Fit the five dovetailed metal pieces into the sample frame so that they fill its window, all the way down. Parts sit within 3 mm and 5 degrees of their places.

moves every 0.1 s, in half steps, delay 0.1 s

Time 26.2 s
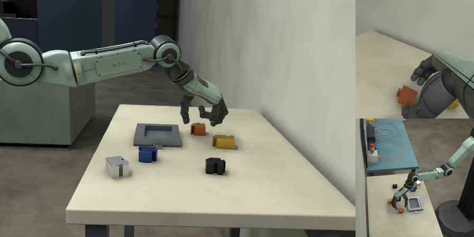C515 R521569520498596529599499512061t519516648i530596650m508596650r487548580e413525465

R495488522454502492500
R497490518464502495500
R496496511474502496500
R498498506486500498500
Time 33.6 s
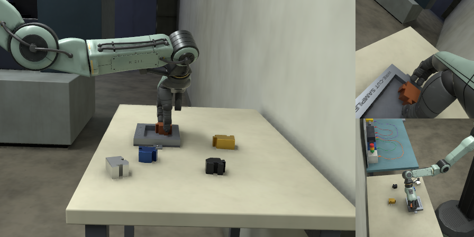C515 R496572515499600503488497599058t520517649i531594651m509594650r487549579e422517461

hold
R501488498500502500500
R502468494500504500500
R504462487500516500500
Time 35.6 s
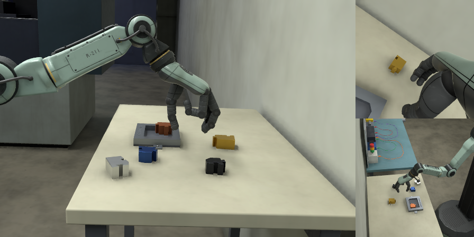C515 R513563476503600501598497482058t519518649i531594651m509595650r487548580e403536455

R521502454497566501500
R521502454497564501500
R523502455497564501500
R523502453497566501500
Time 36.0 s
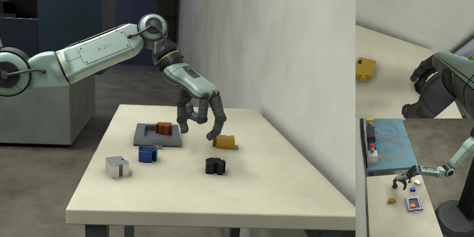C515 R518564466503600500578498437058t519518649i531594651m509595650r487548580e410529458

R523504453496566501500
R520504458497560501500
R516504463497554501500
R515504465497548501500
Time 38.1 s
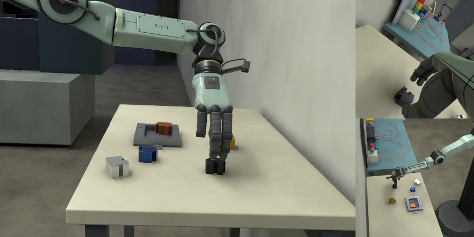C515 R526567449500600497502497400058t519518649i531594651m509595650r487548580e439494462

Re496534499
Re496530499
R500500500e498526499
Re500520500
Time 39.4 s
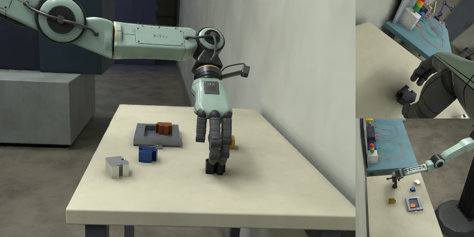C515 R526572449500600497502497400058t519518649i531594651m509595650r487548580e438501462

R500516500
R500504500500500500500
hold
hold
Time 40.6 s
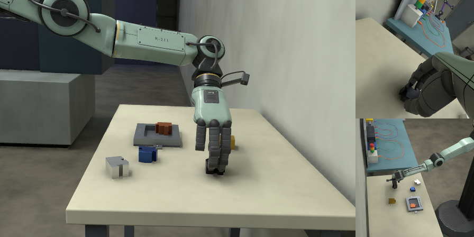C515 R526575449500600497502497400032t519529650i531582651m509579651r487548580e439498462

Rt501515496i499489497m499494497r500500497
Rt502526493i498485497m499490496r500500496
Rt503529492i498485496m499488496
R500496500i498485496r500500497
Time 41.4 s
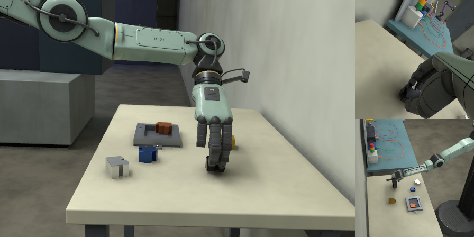C515 R526572449500600497506497400030t519530649i531580650m509578650r487549573e437505461

R497474501500480500500
R497478503500474500500r500501497
R494480505500470500500
R492480512500464500500
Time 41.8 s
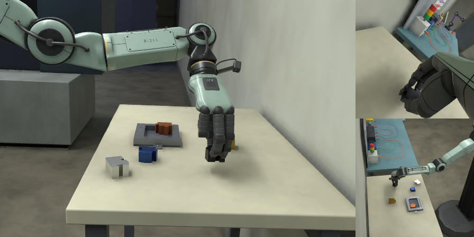C515 R525567450500600498525498403030t519530649i531580650m509578650r487550569e430517460

R488482519500456500500r500501498
R484484524500452500500
R480484529501446498500
R477486535501440498500
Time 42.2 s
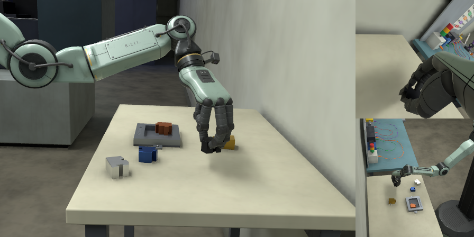C515 R522563455501600498558497419030t519530649i531580650m509578650r487551567e420530458

R476490536500438500500
R478492537500438500500
R478494537502438501500
R477496535502438501500
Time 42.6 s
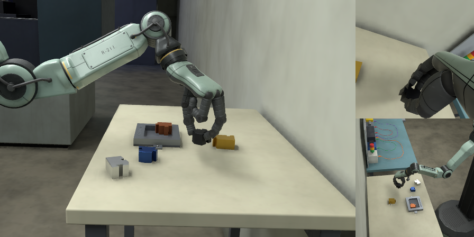C515 R517562464502600498589497455030t519530649i531579650m509578650r487551567e410539455

R477498535502436501500
R478498537502436501500
R478496537502438501500
R478498537502438501500
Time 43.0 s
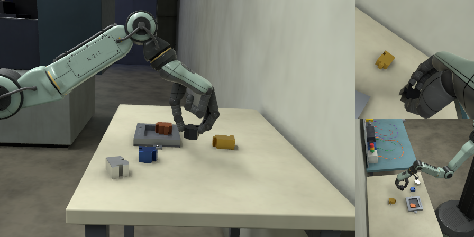C515 R512561472503600499600497502030t519530649i531579650m509578650r487551567e405544451

R478500537502438501500t505528491r500501500
R478500537504438501500
R478500535504438501500
R478500537502436501500
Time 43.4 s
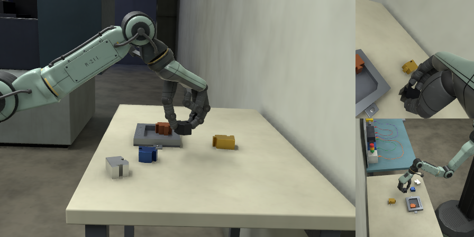C515 R507562480503600501588497548030t520530649i531580650m509577650r487552567e405544449

R478500537501436503500
R478500537501438503500
R478500537501438503500
R478500537501438503500
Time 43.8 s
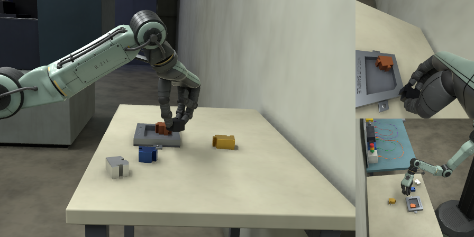C515 R502562488502600502556497583030t520530649i531580651m509577650r487552567e410541448

R478502537503438503500
R480502536503440503500
R482502530501448503500
R486504523499458502500
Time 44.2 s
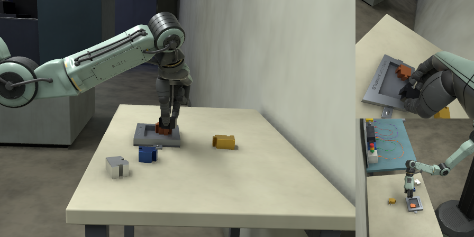C515 R497563496501600503514497599030t520530649i531580651m509577650r487552567e417534450

R489508515499468502500
R493506510502478501500
R497504503502490501500
R500498500
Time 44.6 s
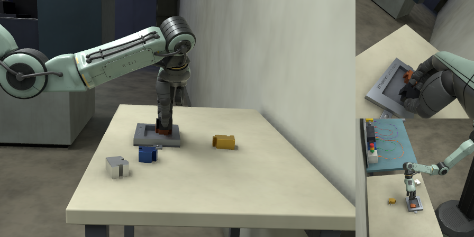C515 R496565498500600503497497600030t520530649i531580651m509577650r487552567e420531452

hold
hold
R499502502501504503500
R501506503501506503500
R502508501t503527492
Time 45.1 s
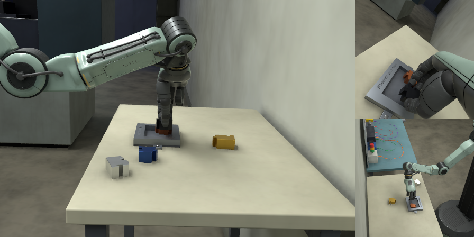C515 R496565498499600504499496600030t520530649i531580651m509577650r487552567e420531452

R502508501500502500500
R500508500
R498510499
R498510499
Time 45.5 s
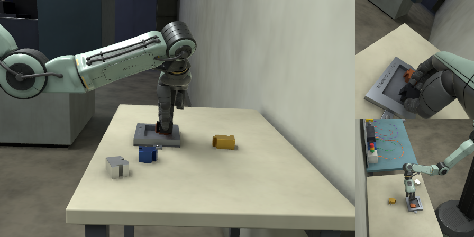C515 R496568498499600504500496600030t520530649i531580650m509577650r487552567e419532452

R500510500
R500512500
R500512500
R501510498
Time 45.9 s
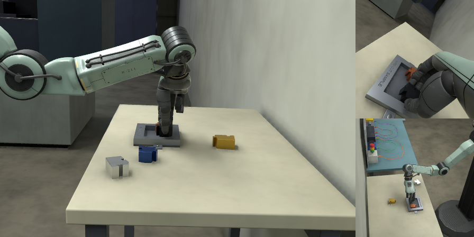C515 R496571498498600504500496600030t520530649i531580650m509577650r487552567e419532452

R501508498
R501504498
hold
R500498500
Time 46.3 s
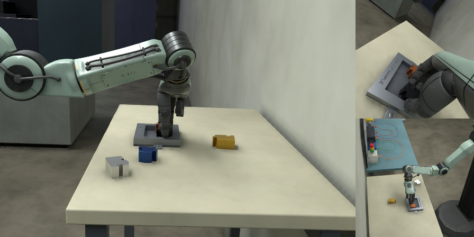C515 R496572498499600504500496600030t520530649i531580650m509577650r487552567e419532451

hold
R500500500t502521495i499488497m499491497
Rt501507499i500496499m500497499
Rt500499500i500501500m500501500
hold
Rt500499500i499501500m500501500
hold
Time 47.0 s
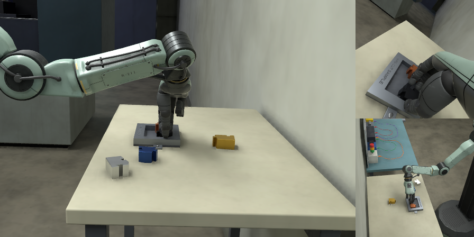C515 R496572498499600504500496600034t520528649i531582651m509580650r487552567e419532452

Rt500497500i500503500m500502500
Rt500494499i500507499m500508499r500498504
Rt500490499i500509499m499512499r500497507
Rt500489500i500509500m499511500r500497508
Rt500495500i500505500r500499507
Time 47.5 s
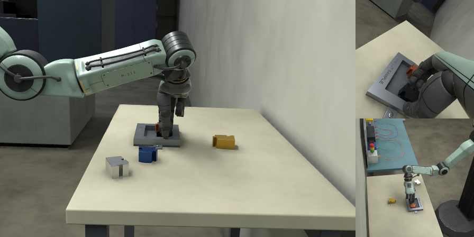C515 R496572498499600504500496600053t520519648i531591650m508591650r487549573e419532451

Rt500500501r500500506
Rr500500504
Rt500502500
hold
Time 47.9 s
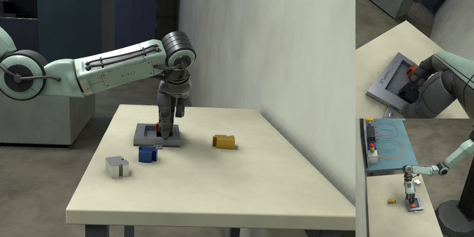C515 R496572498499600504500496600055t520519649i531593650m508593650r487549579e419532451

hold
R498494499
R497476497
R495458488
R490458459500502500500
R479470426500504500500
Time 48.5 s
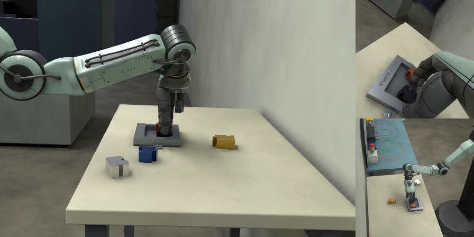C515 R495566496499600504500496600055t520519648i531593650m508593650r487549579e419533450

R472486403500504500500
R469496392498504499500
R470506401497504501500
R476512417
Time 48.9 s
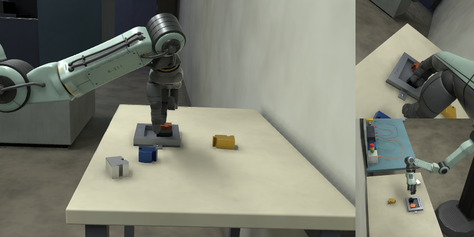C515 R489563475501600504503496600055t520519648i531593650m508593650r487549579e413539440

R483518440497502501500
R487522460
R494514479
hold
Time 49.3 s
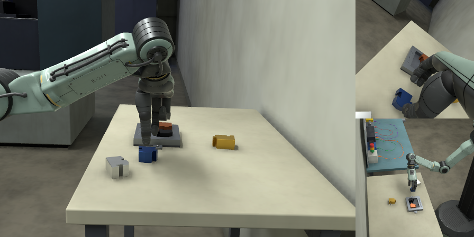C515 R486567463500600503505497600055t520519648i531593650m508593650r487549579e409541436

hold
hold
R500502500
hold
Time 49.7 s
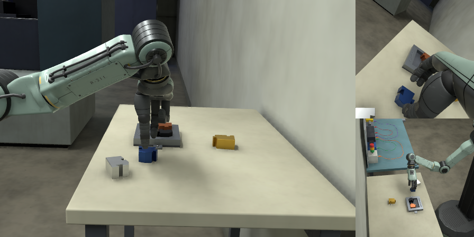C515 R486567463500600503505497600055t520519648i531593650m508593650r487549579e410541436

Re496492501
Re492484500
Re492480500
R500502500e491478501
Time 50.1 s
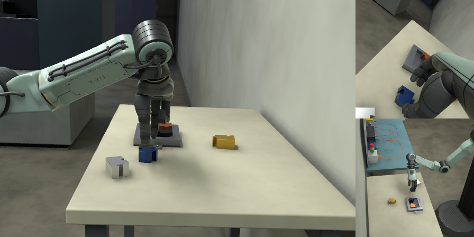C515 R486567463500600503505497600055t520519648i531593650m508593650r487549579e408538436

R500502500e489472501
Re489470501
Re489470501
Re489468501
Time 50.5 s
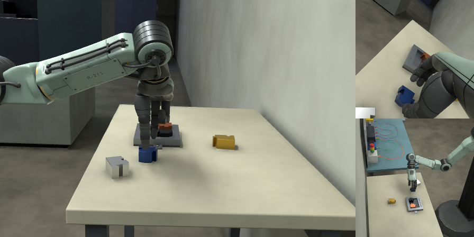C515 R486568463500600503505497600055t520519648i531593650m508593650r487549579e407532436

Re491466501
Re492466500
Re492466500
R500498500e494464500
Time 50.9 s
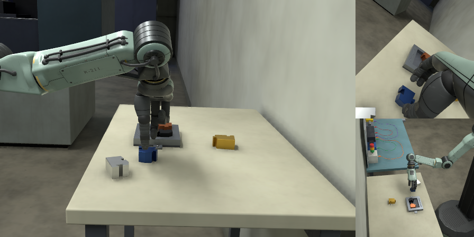C515 R486568463500600503505497600055t520519648i531593650m508593650r487549579e405524436

Re494466500
Re494470500
Re496476501
Re496482499
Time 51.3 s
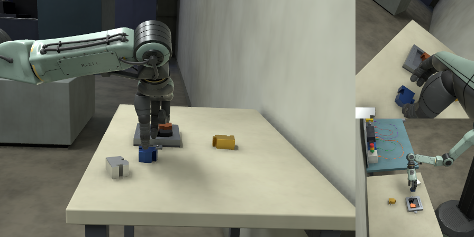C515 R486568463500600503505497600055t520519648i531593650m508593650r487549579e404517436

R500498500
Re498494499
hold
hold
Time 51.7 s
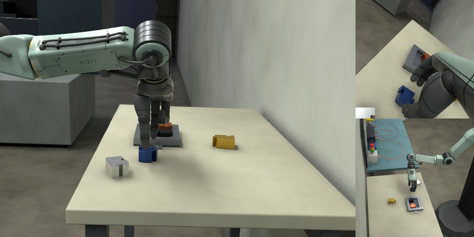C515 R486567463500600503505497600055t520519648i531593650m508593650r487549579e404515436

hold
hold
R500516500500502500500
R500532500
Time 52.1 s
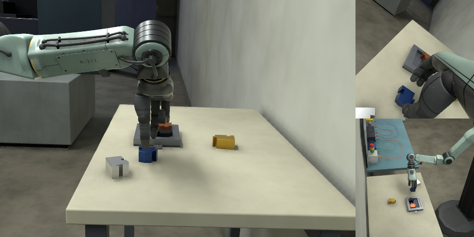C515 R486569463500600503505497600055t520519648i531593650m508593650r487549579e404515436

R500534500
R500526500
R500516500
hold
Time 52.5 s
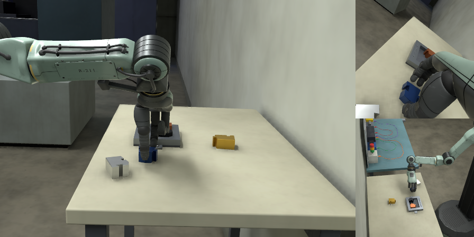C515 R486575463500600503506497600055t520519648i531593650m508593650r487549579e404515436

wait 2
Rt500501500i500498500m500498500
Rt500505500i500495500m500494500
Rt500508500i500491500m500491500
Rt500511500i500489500m500489500
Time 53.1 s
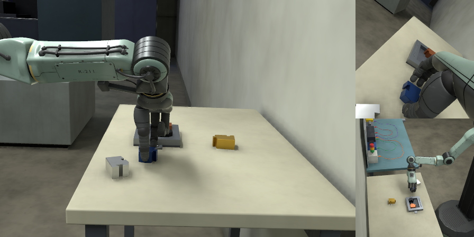C515 R486575463500600503506497600049t520522648i531590650m508589650r487549579e404516436

Rt500510500i500489500m500489500
Rt500506501i500499500m500499500
Rt500507499i499496499m500496498r500500499
Rt501518495i499492497m500492496r500500496
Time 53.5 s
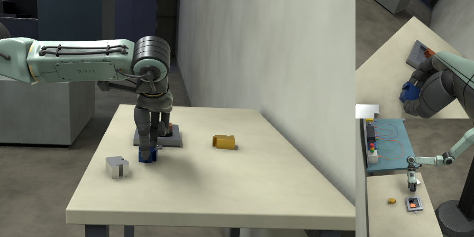C515 R486575463500600503506497600037t520527650i531583651m508583651r487549579e404515436

Rt502525492i498487496m499487495
R500496500r500500496
R500490500t503527492i498485496m499485495r500500497
R500474500501506498500r500500497
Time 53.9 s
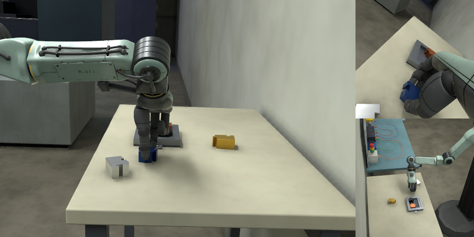C515 R486575463500600503506497600035t520529648i530582650m508582650r487549575e404516436

R501458503501516498500r500501497
R502448513500530500500r500501497
R506452529499544502500
R510464549500554500500t502527492r500501497
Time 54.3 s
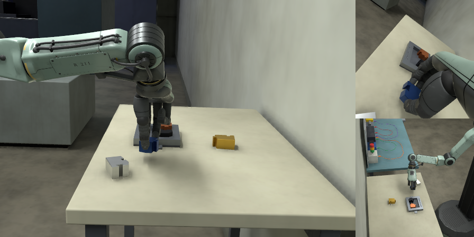C515 R487566465501600503523497597034t520528649i530582650m508582650r487550571e398519437

R513476565500560500500
R515484572500562500500
R515490572501562498500r500501498
R514496569501558498500
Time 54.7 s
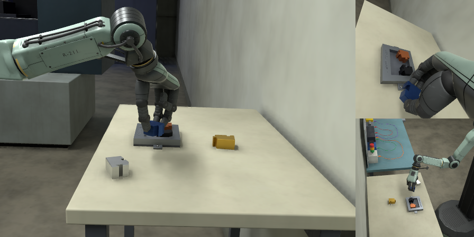C515 R490561479501600502564498577034t520529649i530582650m508582650r487551569e389523444

R513498567501556498500
R514500563501554498500
R512502561499552497500
R512502561499550497500
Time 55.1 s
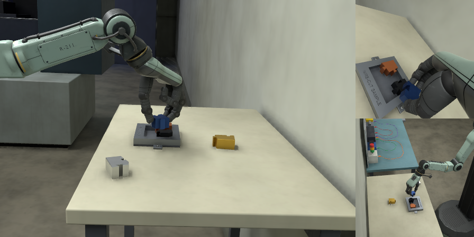C515 R493562493502600502590498544034t520529649i530582650m508582650r487551567e386524452

R514504557501548498500
R512506550501542498500
R508508536499534497500
R504510520498524499500
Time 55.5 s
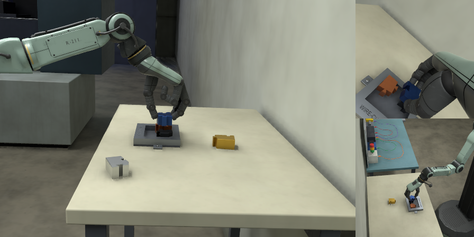C515 R495563505503600501599497511034t520529649i530582650m508582650r487551567e388522460

R501506509
R499500502
Rt501527493i499486497
hold
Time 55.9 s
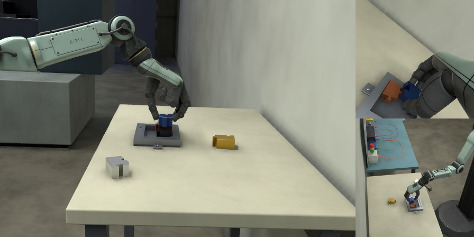C515 R496564506503600500600497503034t520528649i530582650m508582650r487551567e389521461

R500500500
R500504500500496500500
R500506500
R500508500502496501500
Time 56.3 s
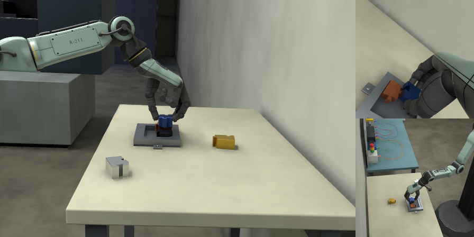C515 R496565506503600500600497505034t519528649i531582650m508581650r487551567e389522461

R500508500
R500508500500500500500
R500510500
R498512499
